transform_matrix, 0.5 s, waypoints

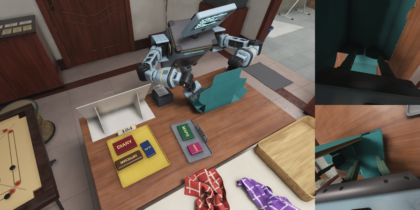R 583 -158 98, -4 48 -88, 10 -87 -48, 48. L 544 95 88, -1 0 -100, -100 -8 1, 63. Base. Camera 1304 -646 916, -66 20 -73, 30 95 -2
right matrix: 0.994 0.100 -0.042 0.583 0.108 -0.870 0.482 -0.158 0.011 -0.484 -0.875 0.098; gripper: 0.048
left matrix: 0.076 -0.997 -0.014 0.544 -0.997 -0.076 0.001 0.095 -0.002 0.013 -1.000 0.088; gripper: 0.063
base: 0.000 0.000 0.000

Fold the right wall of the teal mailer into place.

right matrix: 0.975 0.114 0.188 0.583 0.081 -0.981 0.174 -0.119 0.204 -0.154 -0.967 0.061
left matrix: 0.085 -0.996 0.000 0.545 -0.996 -0.085 0.003 0.095 -0.003 0.000 -1.000 0.075; gripper: 0.062
base: 0.000 0.000 -0.001
